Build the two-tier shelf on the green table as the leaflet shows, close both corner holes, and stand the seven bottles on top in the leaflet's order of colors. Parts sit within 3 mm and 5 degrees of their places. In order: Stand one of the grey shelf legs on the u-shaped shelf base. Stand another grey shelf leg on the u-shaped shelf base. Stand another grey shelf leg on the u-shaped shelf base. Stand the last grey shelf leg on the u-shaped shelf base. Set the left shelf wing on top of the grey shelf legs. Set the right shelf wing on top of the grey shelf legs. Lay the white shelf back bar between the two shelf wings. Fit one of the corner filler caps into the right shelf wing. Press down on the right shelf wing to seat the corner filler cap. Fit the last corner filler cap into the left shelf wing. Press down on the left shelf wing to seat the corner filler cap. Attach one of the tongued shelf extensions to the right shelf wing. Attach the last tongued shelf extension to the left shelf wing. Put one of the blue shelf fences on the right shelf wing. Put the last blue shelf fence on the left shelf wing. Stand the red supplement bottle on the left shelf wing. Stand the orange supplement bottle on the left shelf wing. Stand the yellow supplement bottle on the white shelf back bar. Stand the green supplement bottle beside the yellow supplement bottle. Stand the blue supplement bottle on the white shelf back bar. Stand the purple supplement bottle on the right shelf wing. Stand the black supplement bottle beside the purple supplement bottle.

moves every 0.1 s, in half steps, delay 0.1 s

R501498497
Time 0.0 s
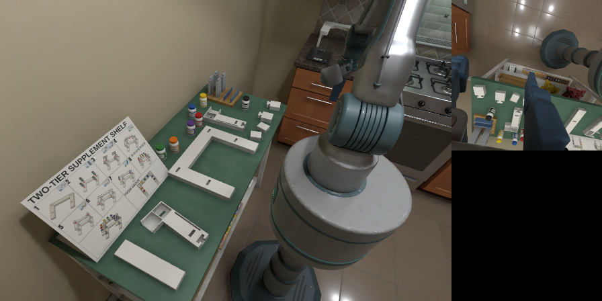C546 R619641462500600499457499410090e601500408

E509506
E533520
E566540
E601560
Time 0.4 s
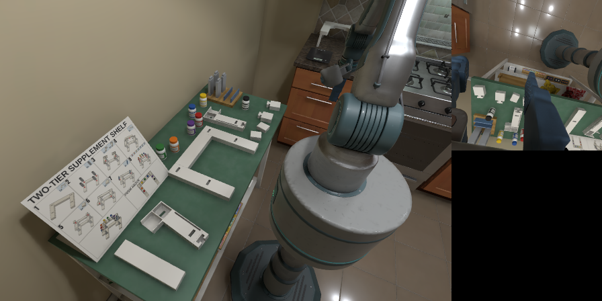C546 R619641462500600499457499410090e601500408

E627576
E641584
E640584
E624574
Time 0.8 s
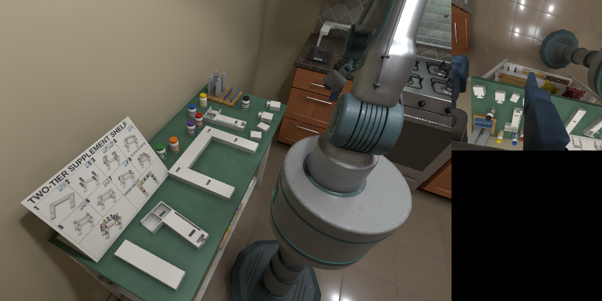C546 R619641462500600499457499410090e601500408

E594557
E557534
hold
hold
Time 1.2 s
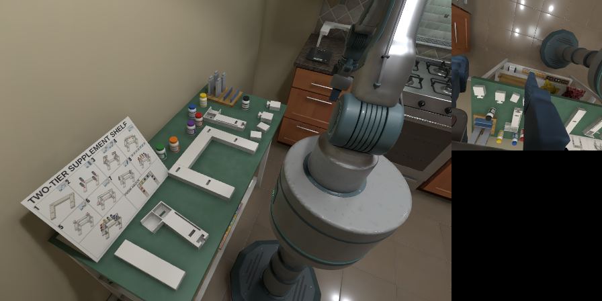C546 R619641462500600499457499410090e601500408

hold
hold
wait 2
R493472495
R481448494
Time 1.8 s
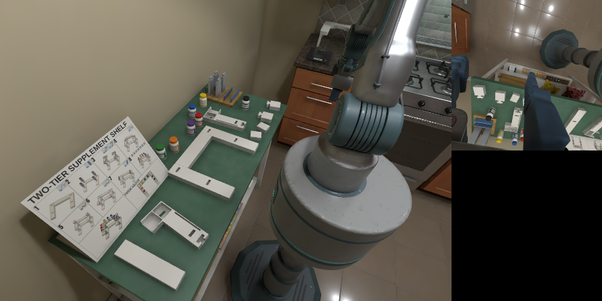C546 R619641462500600499457499410090e601500407

R449440487
R420448482
R399456481
R395462480
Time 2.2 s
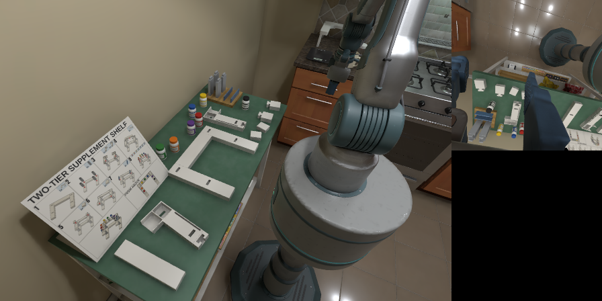C546 R607630460500600500457500410090e592493398

R394464479
R395464478
R394462479
R394464479
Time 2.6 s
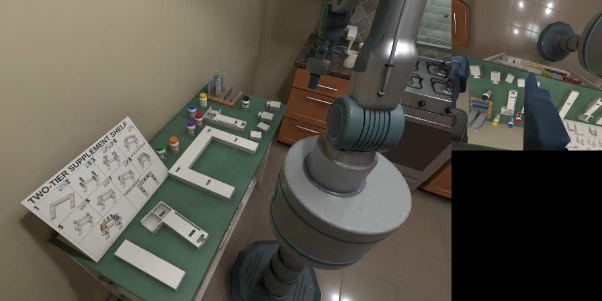C546 R586622456501600499457500410090e583489389

R394464479
R395464478
R395462478500498504500
R395464476
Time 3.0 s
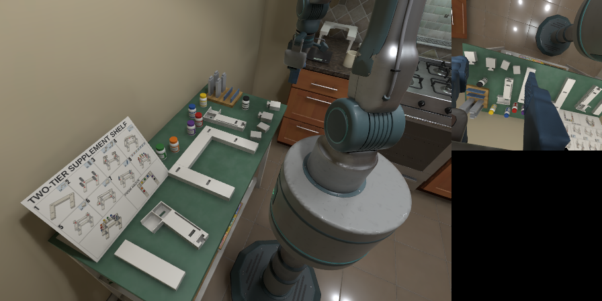C546 R564615452501600500457500410090e577487382

R393464477
R392462479
R394462478
R394464478
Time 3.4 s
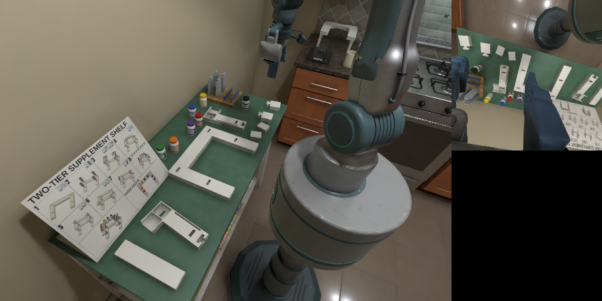C546 R542608448501600500457500410090e572486378

R394464478
R394464478
R394464478
R394464478
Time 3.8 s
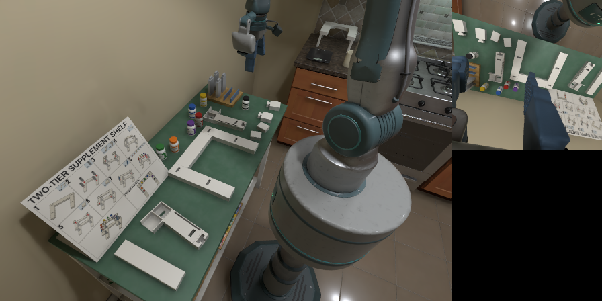C546 R521601444501600500457500410090e566487378

R394464478
R396464477
R398464478501498502500
R403466478
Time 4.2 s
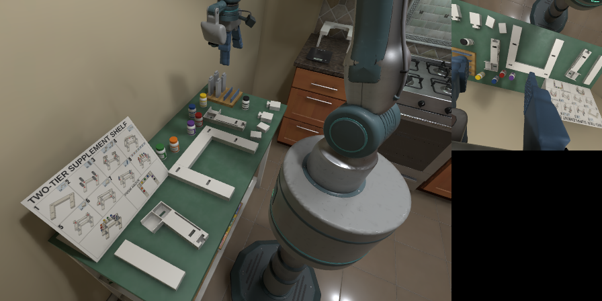C546 R499594441501600500457500410090e558489379

R419472483
R440478486
R470486492
R491494495
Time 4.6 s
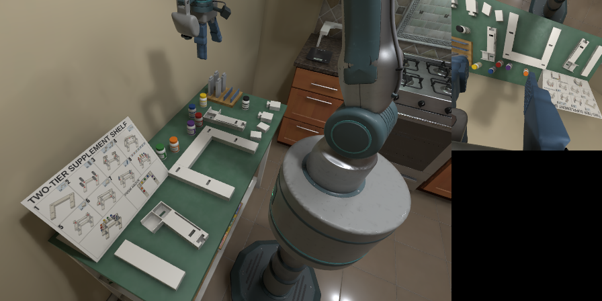C546 R484589438501600501458501409090e552491380

hold
hold
hold
hold
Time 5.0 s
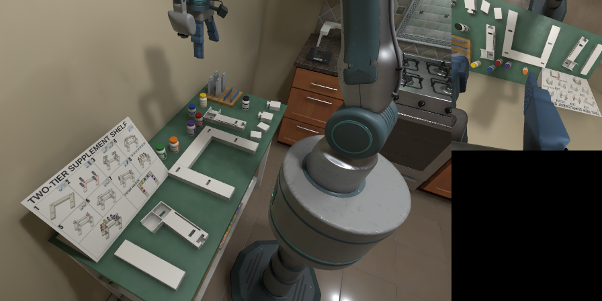C546 R483589438500600500458500409090e552491380

R503496496
hold
hold
hold
hold
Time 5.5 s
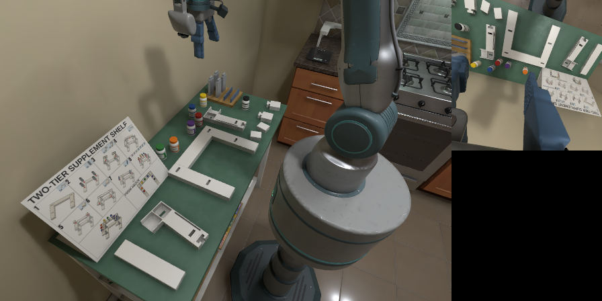C546 R483588437500600500458500409090e552491380

R493510499500492500460
R483526501500482500460
R472542506500472500460
R466550507500468500460
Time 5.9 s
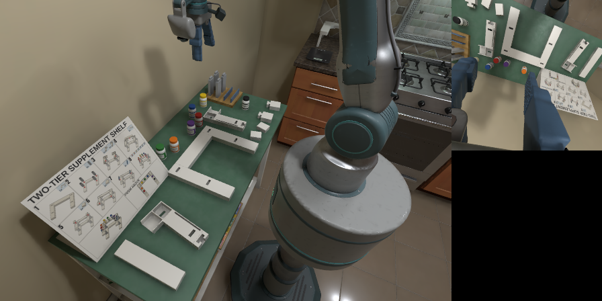C546 R480594438500600500468500405056e548493383

R464554506500464500471
R464554506500464500500
R465554507500464502500
R463554509500464502500
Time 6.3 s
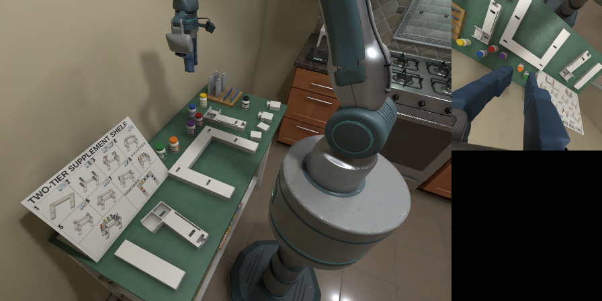C546 R472605440500600500494500400027e540499388

R465554509500462500500
R464554506502462500500
R464554506502464502500
R467550506502468502500
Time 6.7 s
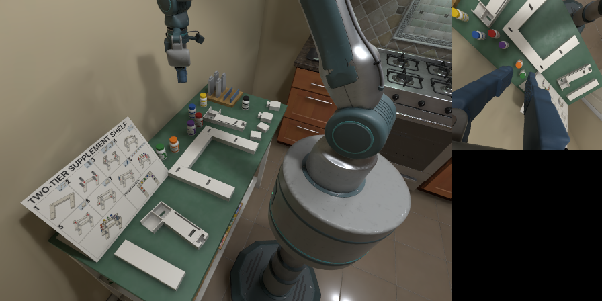C546 R464617442501600500521500402027e531506393

R474542505500472500500
R481530503500480500500
R489514501499488502500
R498502499501496503500
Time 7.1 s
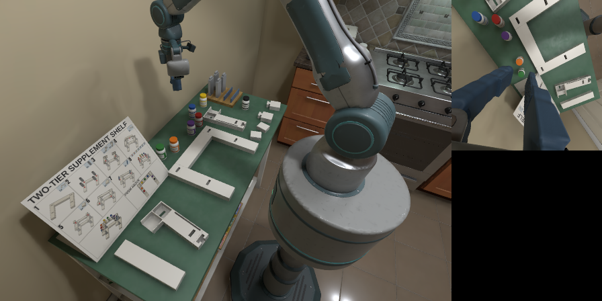C546 R460624444501600499535499407027e526511396

hold
hold
hold
hold
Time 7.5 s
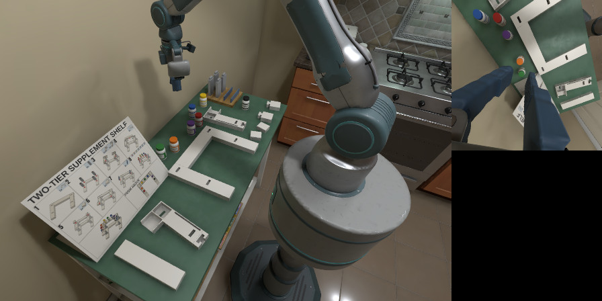C546 R460624444500600500536500407027e526511395

B500498500
B500492500
B500484500
B501474500
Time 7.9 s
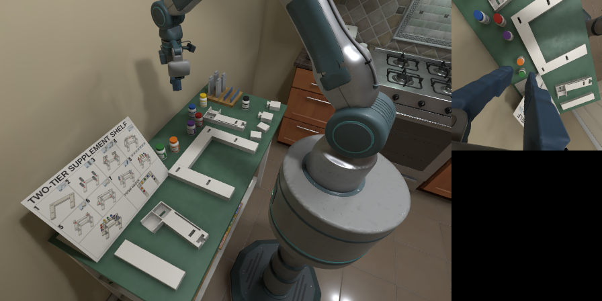C546 R461624446500600500535500406027e528511398

B501466500
B501457500
B501450499
B502443499
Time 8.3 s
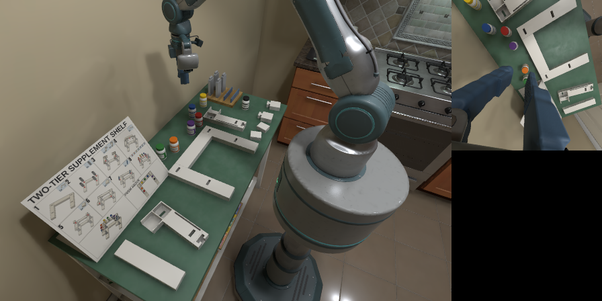C546 R468624461500600500535500406027e535511413

B502438499
B502433500
B502430500
B502427500
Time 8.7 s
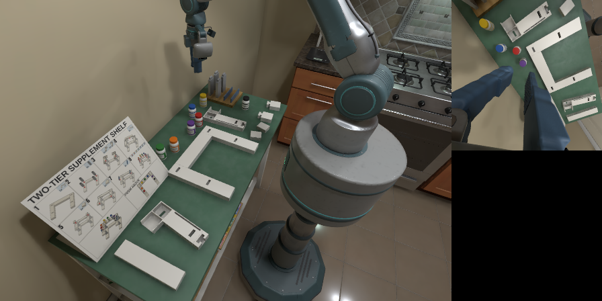C546 R479624486500600500535500406027e546511438

B502426499
B502425499
B502426499
B502428500
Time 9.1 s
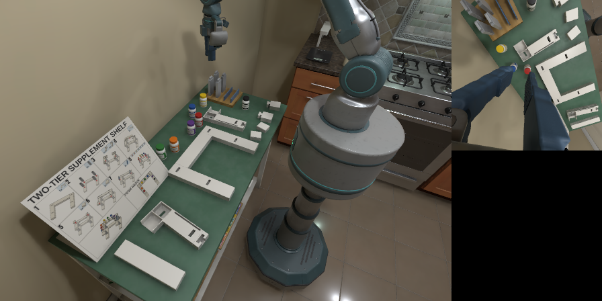C546 R492624514500600500535500406027e559511466

B502432500
B502436499
B502442499
B502448500
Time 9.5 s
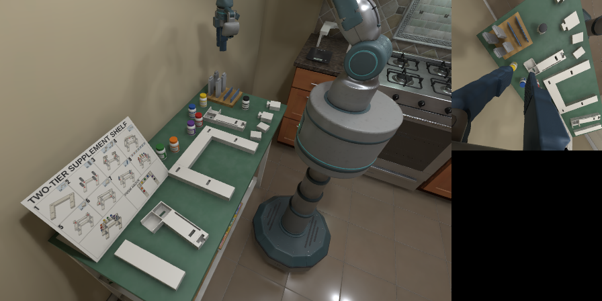C546 R504624539500600500535500406027e570511490

B501455500
B501462500
B501471499
B501480500
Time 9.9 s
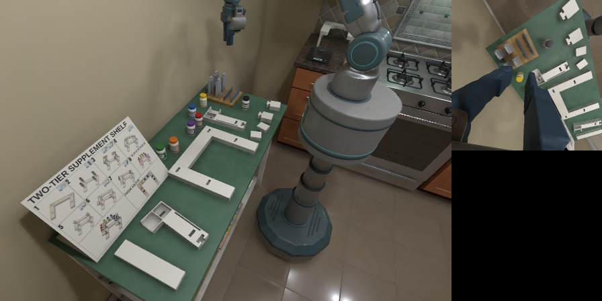C546 R511624554500600500535500406027e577511505

B500489500
hold
hold
hold
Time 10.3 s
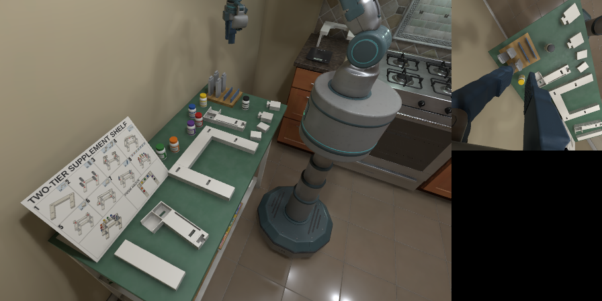C546 R512624556500600500535500406027e578511507

hold
hold
R492514499500490500500
R480532501500480500500
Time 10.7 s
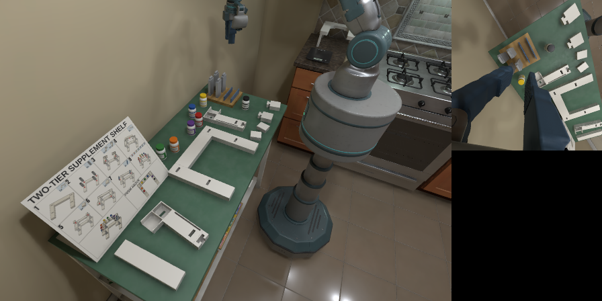C546 R511625556500600500537500407027e577511508

R470552505500470500500
R464562506500464500500
R462566508502462501500
R461566507502460501500
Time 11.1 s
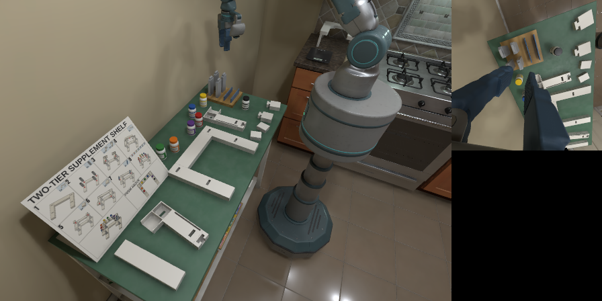C546 R504637558501600499558499419027e569521512

R462566505502460501500
R462566505500460500500
R462566508501462501500
R463568510500462503500
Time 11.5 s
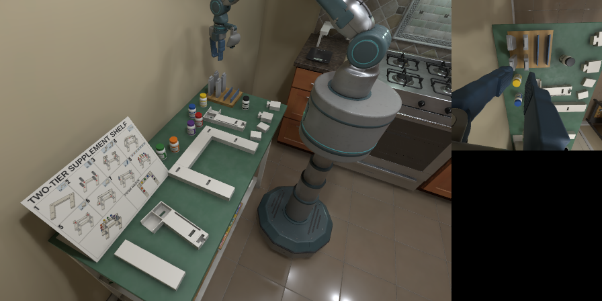C546 R495652560501600499579499438027e561534515

R465568507501464502500
R467568506501466502500
R476560503501476502500
R488550502501488502500
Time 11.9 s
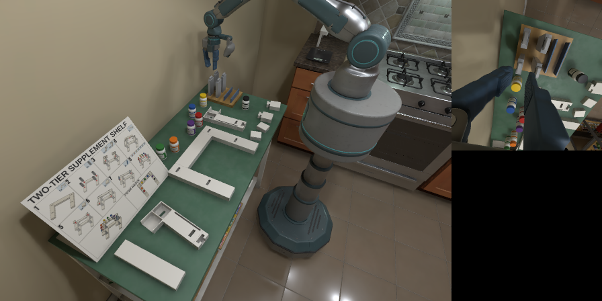C546 R489666561501600499591499458027e555549518

R497526499501496502500
hold
hold
hold
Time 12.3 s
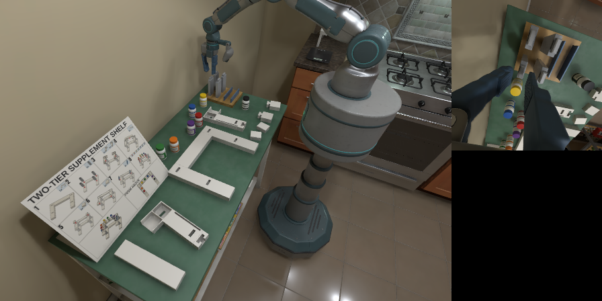C546 R488670561500600499592499460027e554551519

R502498499
hold
hold
hold
R502496499
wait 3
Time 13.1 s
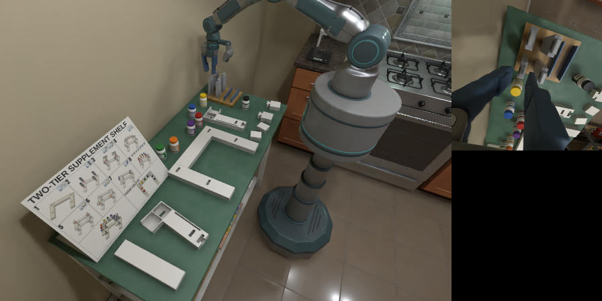C546 R488670562500600499592499460027e554551519

R504518498
R502538499
R502552499
R500550500
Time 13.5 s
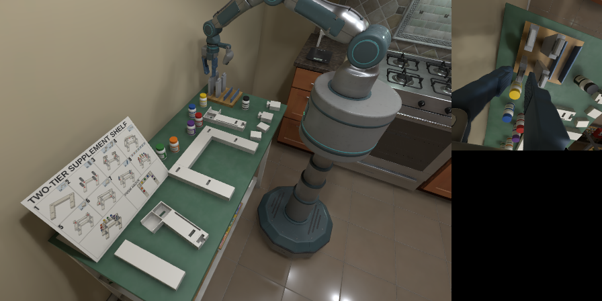C546 R488676562501600499592499460027e553556520

R503550497
R503544497
R499532498
R497522499
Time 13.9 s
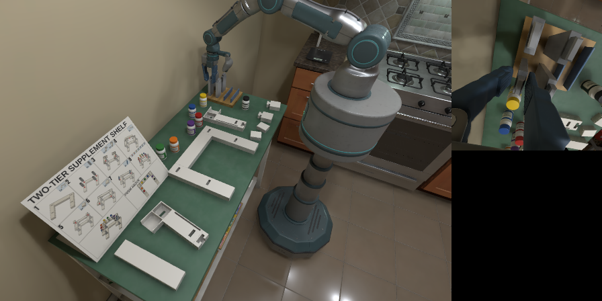C546 R488686562501600499592499460027e551563521

R497508499
hold
R502496499
R502496499502500499474
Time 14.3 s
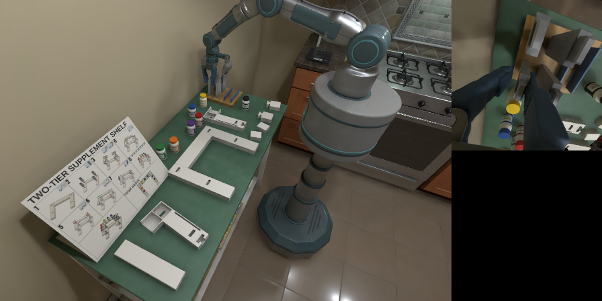C546 R487688562500600499592499460027e551565521

hold
hold
hold
hold
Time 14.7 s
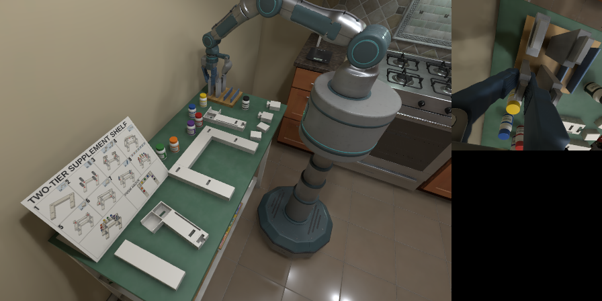C546 R487688562501600500592499460015e551565521

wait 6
R501496497
hold
hold
hold
R503470497
R501440493
R498412477
